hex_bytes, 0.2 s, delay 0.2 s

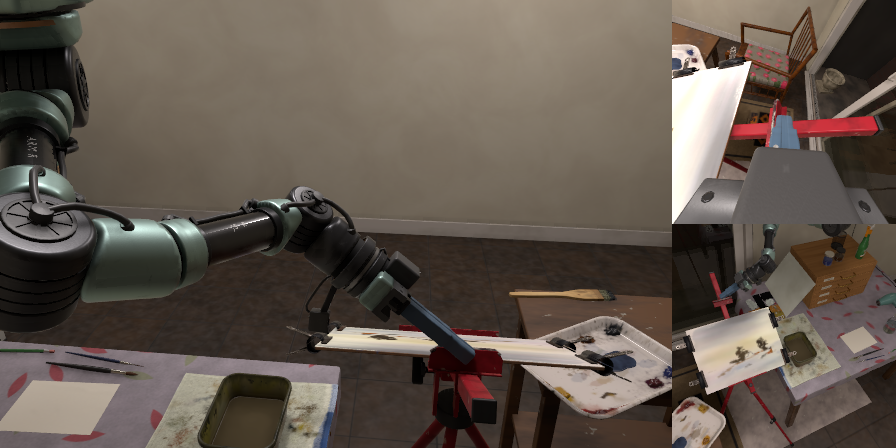R 145 427 545, 77 59 -23, -13 -22 -97, 0. Camera 1545, 0 43 90, 100 1 0

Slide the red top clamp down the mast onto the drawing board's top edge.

79F69184A800800800FFF
